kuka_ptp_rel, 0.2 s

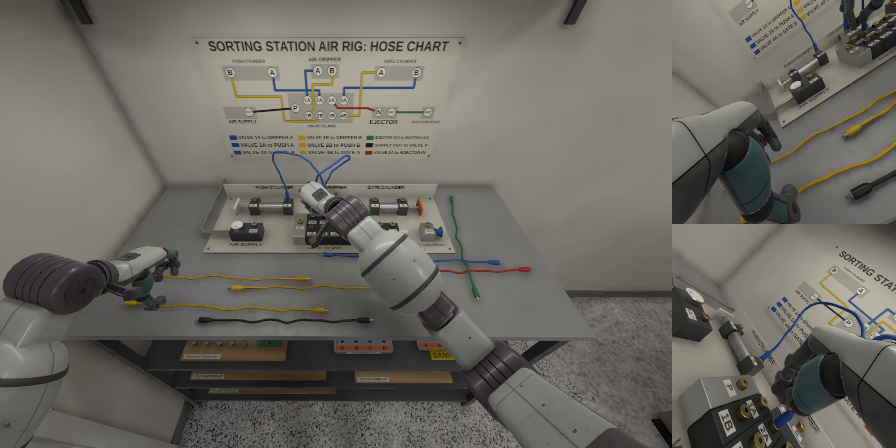R joints 38 15 -40 101 7 -48 8, 759 69 101, 55 6 -83, 66 57 48, 0, tips 19 56 151, 33 59 153, 8 67 155. L joints -7 41 17 131 38 -76 15, 477 416 89, 6 0 -100, -100 1 -6, 35, tips 23 -20 140, 23 -96 141, 9 -54 93. Torso joints 562. Base. Head 0 45. Camera 119 0 665, 71 0 -71, 0 -100 0

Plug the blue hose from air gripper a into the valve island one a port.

R: PTP_REL {A1 -0.13, A2 0.05, A3 0.02, A4 0.40, A5 -0.08, A6 -0.27, A7 0.05}
